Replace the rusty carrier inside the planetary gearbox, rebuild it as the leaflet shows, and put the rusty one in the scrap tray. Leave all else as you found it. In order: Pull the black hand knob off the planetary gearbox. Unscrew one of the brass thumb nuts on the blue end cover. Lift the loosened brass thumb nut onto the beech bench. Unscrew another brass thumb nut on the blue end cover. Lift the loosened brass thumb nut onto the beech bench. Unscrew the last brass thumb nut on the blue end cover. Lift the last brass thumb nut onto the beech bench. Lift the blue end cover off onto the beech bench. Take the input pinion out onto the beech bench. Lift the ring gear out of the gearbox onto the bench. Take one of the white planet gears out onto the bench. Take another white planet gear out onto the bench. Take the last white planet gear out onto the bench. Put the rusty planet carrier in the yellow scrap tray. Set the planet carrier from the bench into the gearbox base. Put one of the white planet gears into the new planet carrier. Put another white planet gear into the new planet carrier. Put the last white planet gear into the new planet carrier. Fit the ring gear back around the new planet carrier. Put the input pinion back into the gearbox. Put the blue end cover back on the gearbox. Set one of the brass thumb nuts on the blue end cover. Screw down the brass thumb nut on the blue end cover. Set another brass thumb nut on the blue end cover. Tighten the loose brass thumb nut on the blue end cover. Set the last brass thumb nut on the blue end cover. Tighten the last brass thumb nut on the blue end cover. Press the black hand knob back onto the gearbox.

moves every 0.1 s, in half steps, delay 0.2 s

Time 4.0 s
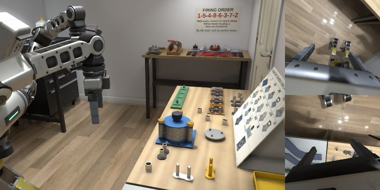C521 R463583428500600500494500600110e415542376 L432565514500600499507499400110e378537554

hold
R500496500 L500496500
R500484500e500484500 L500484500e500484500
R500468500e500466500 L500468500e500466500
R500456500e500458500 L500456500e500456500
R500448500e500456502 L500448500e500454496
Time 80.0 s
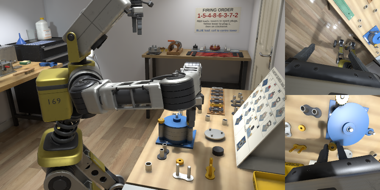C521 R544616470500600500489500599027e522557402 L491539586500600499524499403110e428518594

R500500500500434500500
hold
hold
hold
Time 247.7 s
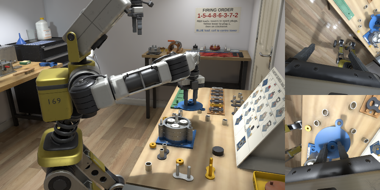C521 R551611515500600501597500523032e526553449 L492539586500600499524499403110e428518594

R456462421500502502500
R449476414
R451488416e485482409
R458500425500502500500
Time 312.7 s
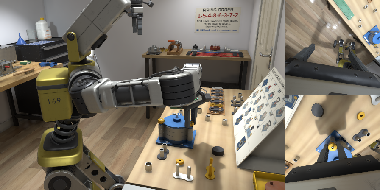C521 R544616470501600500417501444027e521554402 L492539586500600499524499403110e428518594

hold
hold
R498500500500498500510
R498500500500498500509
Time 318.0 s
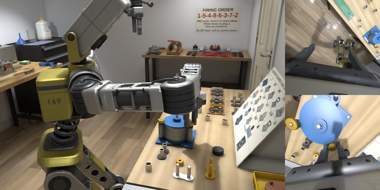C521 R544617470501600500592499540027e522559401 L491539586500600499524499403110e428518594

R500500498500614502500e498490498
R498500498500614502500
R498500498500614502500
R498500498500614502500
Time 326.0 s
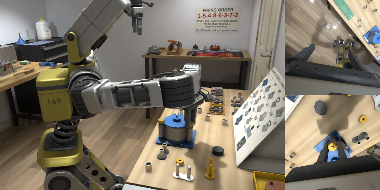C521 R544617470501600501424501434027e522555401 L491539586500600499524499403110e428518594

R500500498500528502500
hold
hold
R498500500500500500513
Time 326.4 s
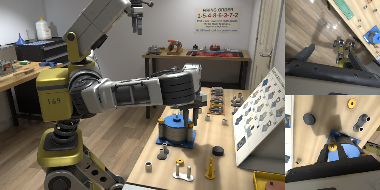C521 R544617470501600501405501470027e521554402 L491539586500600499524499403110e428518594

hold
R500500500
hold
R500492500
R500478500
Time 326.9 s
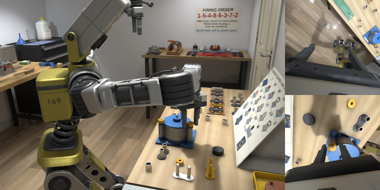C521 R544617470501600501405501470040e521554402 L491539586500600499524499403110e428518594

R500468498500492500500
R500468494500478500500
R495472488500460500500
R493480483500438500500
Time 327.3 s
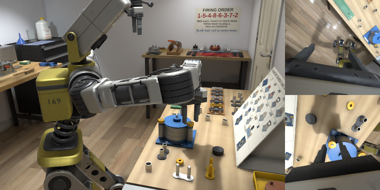C521 R544612470501600501406501466040e521552401 L491539586500600499524499403110e428518594

R490488477498420500500
R488494471498410498500e486502473
R483502465500404500500e481506465
R481508459500404500500e479516460
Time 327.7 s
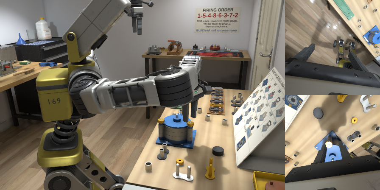C521 R542608465500600500435500424040e519552398 L491539586500600499524499403110e428518594

R480514453500404500500e474520456
R478520450500402500500e470520454
R476526448498402500500e466520450
R478530448498404500500
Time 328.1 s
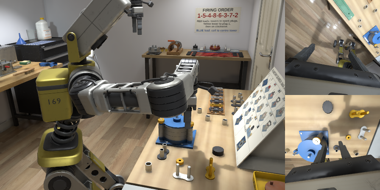C521 R538610456500600501503501400040e514555389 L491539586500600499524499403110e428518594

R480534451500404500500
R480538455500404500500
R483540463500402500500
R488540473498402500500
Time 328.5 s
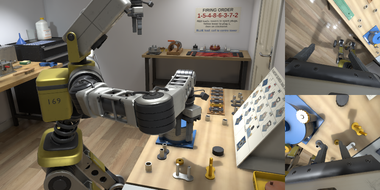C521 R534616446500600500562500422040e506561379 L491539586500600499524499403110e428518594

R490538481498410500500
R493536487500420500500e489504493
R497530490500438500500e494504494
R500522496500458500500e498504498
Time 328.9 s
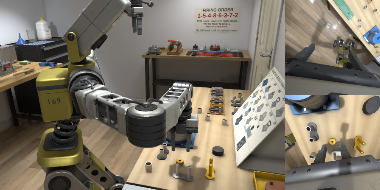C521 R530626439500600500600500490040e501565374 L491539586500600499524499403110e428518594

R500516498500478500500e500504500
R500508500500492500500
hold
hold
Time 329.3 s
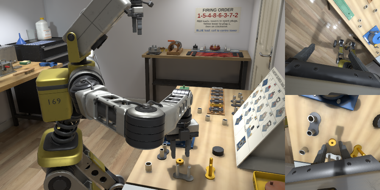C521 R530630438500600500598500518040e500566373 L491539586500600499524499403110e428518594

hold
R500514502
R500530502
R500534500
R498528498
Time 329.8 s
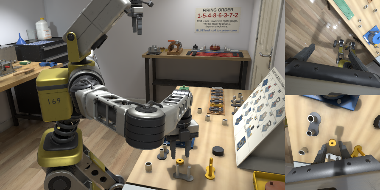C521 R530632438500600500598500518040e501567373 L491539586500600499524499403110e428518594

R500516500
hold
hold
hold
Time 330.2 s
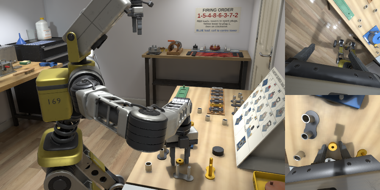C521 R530638438500600500598500518040e501568374 L491539586500600499524499403110e428518594

R500498498500500500460
hold
R500500500
hold
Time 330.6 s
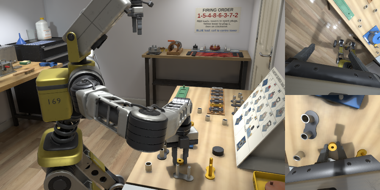C521 R530638438500600500598500518026e501568374 L491539586500600499524499403110e428518594

R500494500
R500484500
R500470502500492500500
R500454506500478500500
R501440514500458500500
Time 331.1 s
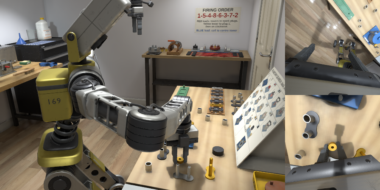C521 R530635438500600500598500518026e501568373 L491539586500600499524499403110e428518594

R502430524500436502500
R505426540500420502500e528466526
R508430558500410500500
R510442573500406500500
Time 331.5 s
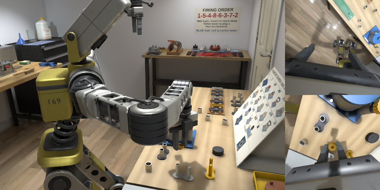C521 R530621442500600500584500554026e502565375 L491539586500600499524499403110e428518594

R511452587500406500500
R513462595500406500500
R514472599502404500500e551478588
R512482599502404500500e545486593
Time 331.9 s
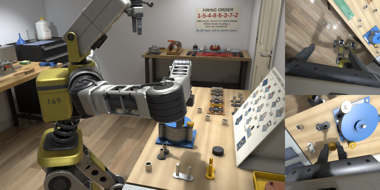C521 R533609460500600499528501596026e513558387 L491539586500600500524500403110e428518594

R512488601502406500500e540492595
R514494597502406500500e531496592
R513498589502404498500
R510506575500412498500
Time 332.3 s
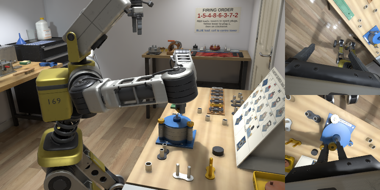C521 R535605479499600500465500594026e524554408 L491539586500600500524500403110e428518594

R506514558500428500500
R505520538502450500500
R503524518502472500500
R500520506500488500500
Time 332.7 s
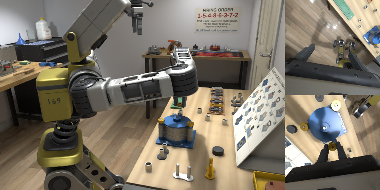C521 R537607497500600499413500549026e528556425 L491539586500600499524499403110e428518594

hold
hold
hold
R500506500502500498500
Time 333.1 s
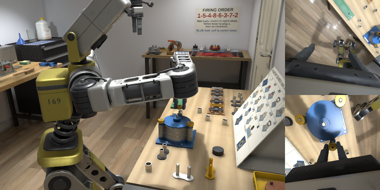C521 R538610499500600500409500541026e529558427 L491539586500600499524499403110e428518594

R500514500
R500514500
R500510500
R500510500
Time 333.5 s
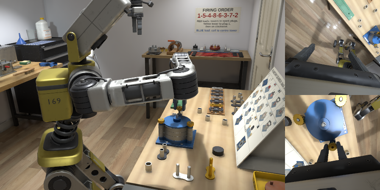C521 R538612499501600500409500541026e529559427 L491539586500600499524499403110e428518594

R500512500
R500512500
R500510500
hold
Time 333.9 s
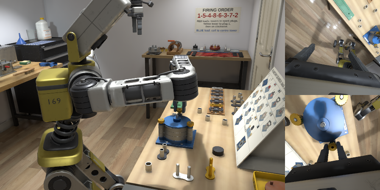C521 R538615499501600501409500541026e529560427 L491539586500600499524499403110e428518594

hold
R502504500500548500500
R502504500500598500500
R502504500500614500500e498486500
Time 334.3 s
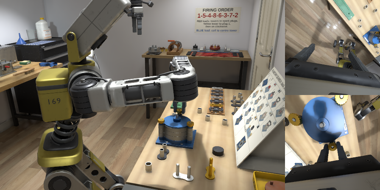C521 R537615499500600500411500546026e529561427 L491539586500600499524499403110e428518594

R502504500500616500500
R502504500500616500500
R502504500500616500500
R502504500502616500500
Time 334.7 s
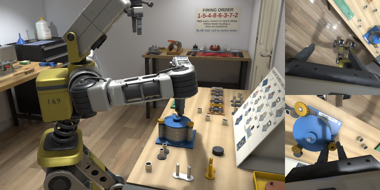C521 R537615499501600500465500594026e529558427 L491539586500600499524499403110e428518594

R502504500502616500500
R502504500502618502500
R502504500502618500500e498488498
R502504500500616500500
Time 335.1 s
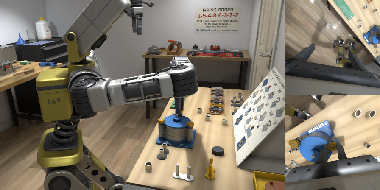C521 R537615499501600500559500581026e529557427 L491539586500600499524499403110e428518594

R502504500500616500500
R502504500500616500500
R502504500500616500500e496484500
R502504500500616500500
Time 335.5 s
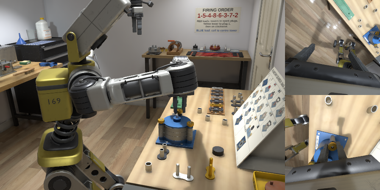C521 R537615499500600500600500506026e528555427 L491539586500600499524499403110e428518594

R502504500500616500500
R502504500500618500500
R502504500500618500500
R502504500502616500500
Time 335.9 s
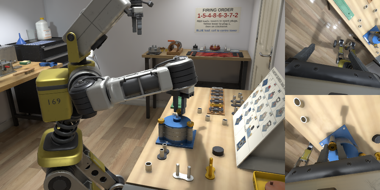C521 R537615499500600500577500436026e527552428 L491539586500600499524499403110e428518594

R502504500502616500500e496482502
R502504500500616500500
R502504500500616500500
R502504500500616500500
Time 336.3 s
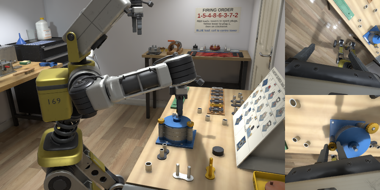C521 R537616499500600500499500400026e527549428 L491539586500600499524499403110e428518594

R502504500500608500500
R502504500502568500500
R502504500500524500500
R502504500500506500500
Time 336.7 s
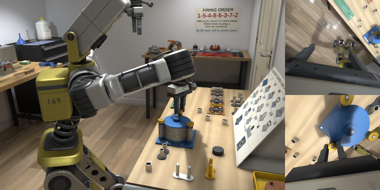C521 R537616499500600500421500439026e526546429 L491539586500600499524499403110e428518594

hold
hold
R502504500500500500510
hold
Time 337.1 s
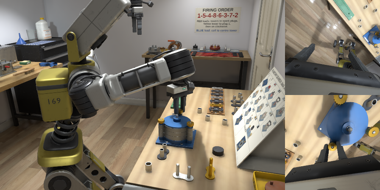C521 R537616499500600500418500443026e526545429 L491539586500600499524499403110e428518594

R500502500
hold
R500498500500492500500
R500498500500452500500
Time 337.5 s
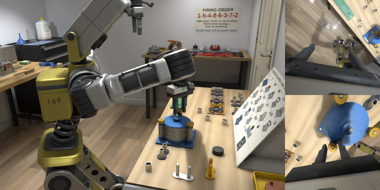C521 R538616499500600500418500443036e526545429 L491539586500600499524499403110e428518594

R500498500500408500500
R500500500500388500500e504512496
R500500500500386500500
R500500500500386500500
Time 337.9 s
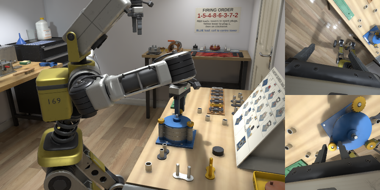C521 R537616499500600500453500412036e526547429 L491539586500600499524499403110e428518594

R500500500500386500500
R500500500502384500500
R500500500500384500500
R500500500500386498500e502510500
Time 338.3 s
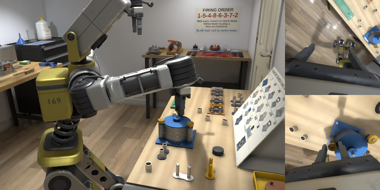C521 R538616499500600500537500407036e527550428 L491539586500600499524499403110e428518594

R500500500500386498500
R500500500500386500500
R500502500500386500500
R500500500500386500500e502508500
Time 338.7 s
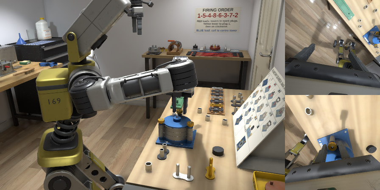C521 R537616499501600500595499469036e528553427 L491539586500600499524499403110e428518594

R500500500498384500500
R500500500500384500500
R500500500500386500500
R500500500500386500500
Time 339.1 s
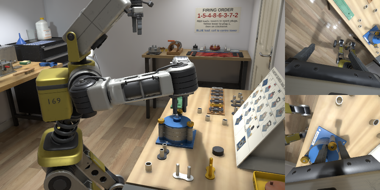C521 R538616499500600500585500553036e528556427 L491539586500600499524499403110e428518594

R500500500500386500500e500502500
R500502500500386500500
R500500500500384500500
R500500500500384500500
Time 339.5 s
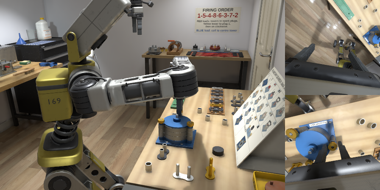C521 R538616499500600500514500599036e529558427 L491539586500600499524499403110e428518594

R500500500500386498500
R500500500500386498500
R500500500500394500500
R500500500500434500500
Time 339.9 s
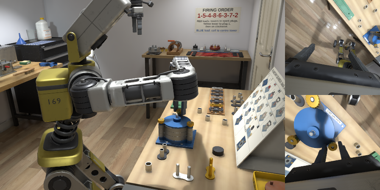C521 R538616499501600500433500574036e529560427 L491539586500600499524499403110e428518594

hold
R500500500498496500500
hold
hold
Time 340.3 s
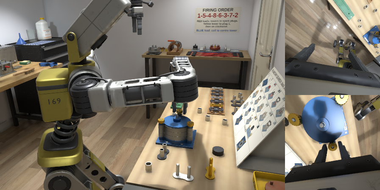C521 R538616499500600501409500541036e529561427 L491539586500600499524499403110e428518594

R500500500500502500464
hold
hold
hold
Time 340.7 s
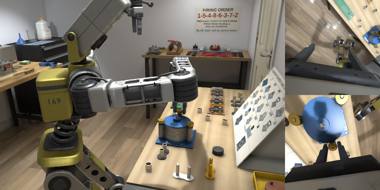C521 R537616499500600500409500541026e529561427 L491539586500600499524499403110e428518594

R502500500500508500500
R502500500500548500500e498488500
R502500500500592500500
R502500500500612500500
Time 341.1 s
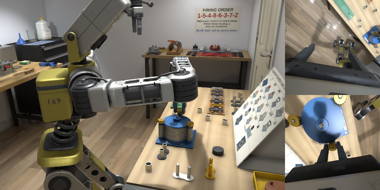C521 R537616499500600500412500548026e529561427 L491539586500600499524499403110e428518594

R502500500500616500500
R502500500500616500500
R502500500500616500500
R502500500500616500500
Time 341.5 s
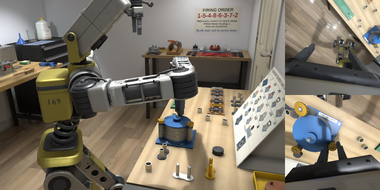C521 R537616499500600500476500597026e529559427 L491539586500600499524499403110e428518594

R502500500500616500500
R502500500500616500500e498484498
R502500500500616500500
R502500500500616500500
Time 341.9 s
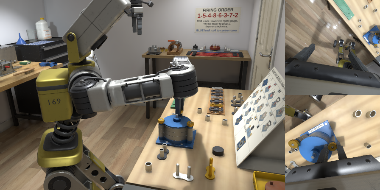C521 R537616499500600500559500581026e529558427 L491539586500600499524499403110e428518594

R502500498500618500500
R502500498500618500500
R502500498500616500500
R502500498500616500500e496482500
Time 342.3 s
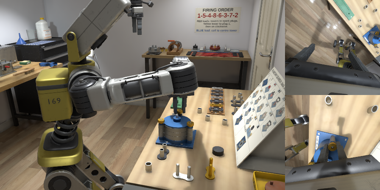C521 R537616499500600500600500506026e528555427 L491539586500600499524499403110e428518594

R502500498500616500500
R500500500500616500500
R500500500500616500500
R500500500500616500500
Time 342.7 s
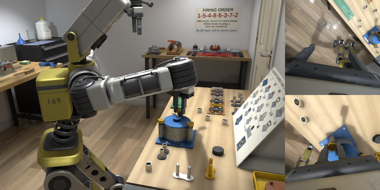C521 R537616499500600500569500428026e528552428 L491539586500600499524499403110e428518594

R500500498500616500500
R500500500500616500500e494480502
R500500500500614500500
R500500500500614500500
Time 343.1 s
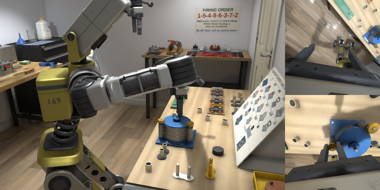C521 R538616499500600500499500400026e527550428 L491539586500600499524499403110e428518594

R500500500500606500500
R500500500500566500500
R500500500500524500500
hold
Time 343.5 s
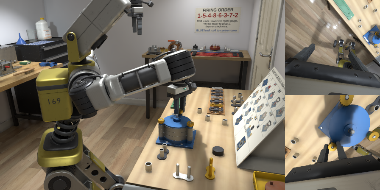C521 R537616499500600500420500439026e526546429 L491539586500600499524499403110e428518594

hold
R500500500500500500510
hold
hold
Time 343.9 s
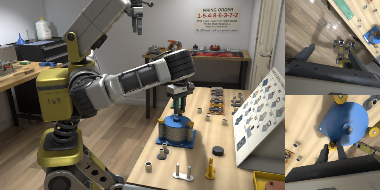C521 R537616499500600500418500443026e526546429 L491539586500600499524499403110e428518594

hold
R500500500500490500500
R500500500500450500500
R502500500500408500500
R500500500500390500500
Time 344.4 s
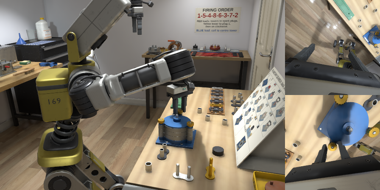C521 R537616499500600500419500441036e526546429 L491539586500600499524499403110e428518594

R500500500500386500500e504512496
R500500500500386500500
R500500500500386500500
R500500500500386500500
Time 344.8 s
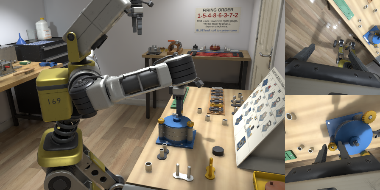C521 R538616499500600500483500401036e527549428 L491539586500600499524499403110e428518594

R500500500500384500500
R500500500500384500500e502510496
R500500500500386500500
R500500500500386500500
